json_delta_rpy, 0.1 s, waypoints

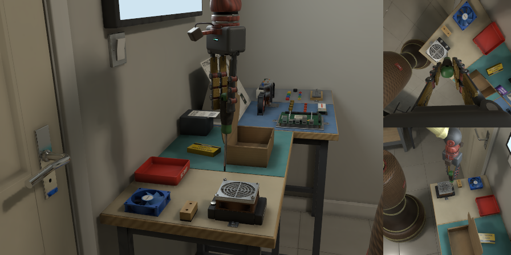R 561 -52 273, 1 0 -100, 91 -42 1, 31. Camera 104 754 506, 54 -78 -30, -83 -56 -3

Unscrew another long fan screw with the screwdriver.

{"arm": {"position": {"x": 0.0, "y": 0.0, "z": 4.0}, "rotation": {"roll": 0.1, "pitch": 0.1, "yaw": -52.6}, "grip": 0.15}}
